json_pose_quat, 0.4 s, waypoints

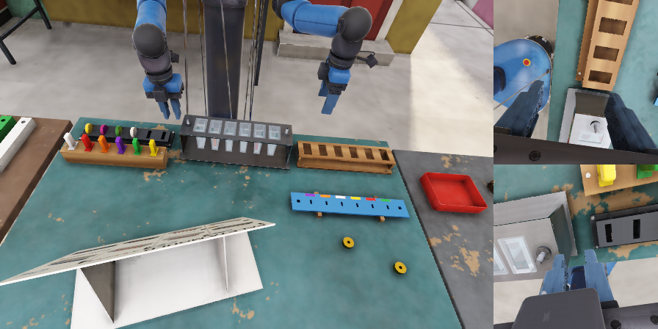R 414 -111 133, 0 11 -99, -2 -99 -11, 23. L 372 343 195, 0 0 -100, 100 -3 0, 72. Base. Camera 1032 87 692, -62 4 -78, -3 100 8
{"right": {"position": [0.414, -0.111, 0.133], "rotation": [0.053, -0.999, 0.008, 0.001], "gripper": 0.023}, "left": {"position": [0.372, 0.343, 0.195], "rotation": [0.001, -0.718, -0.696, -0.002], "gripper": 0.072}, "base": [0.000, 0.000, 0.000]}

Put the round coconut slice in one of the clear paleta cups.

{"right": {"position": [0.402, -0.259, 0.068], "rotation": [0.033, -0.999, 0.000, 0.000]}, "left": {"position": [0.373, 0.343, 0.195]}}
